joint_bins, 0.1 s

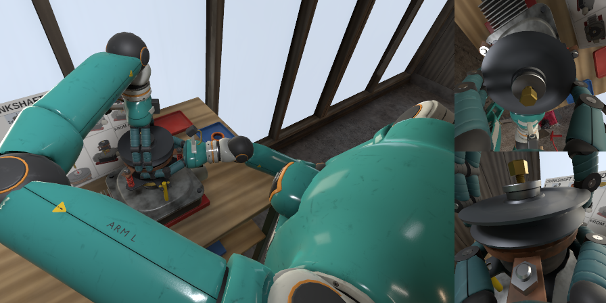R joints 30 10 -32 111 -158 36 -84, 501 101 206, 66 74 -10, 74 -67 -9, 105, tips 0 -62 146, 12 59 147, -12 61 147. L joints 99 47 -71 86 -82 94 19, 503 101 250, 0 0 -100, 74 -68 0, 124, tips 0 70 146, 12 -72 146, -12 -71 146. Torso joints 478. Base. Camera 72 326 708, 44 -55 -71, -74 -67 7

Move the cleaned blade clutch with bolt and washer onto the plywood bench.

129 128 129 129 128 130 129 181 128 128 128 128 128 128 128 128 128 129 128 128 128 129 129 128 222 128 128 128 128 128 128 128 128 128 128 128 128 128
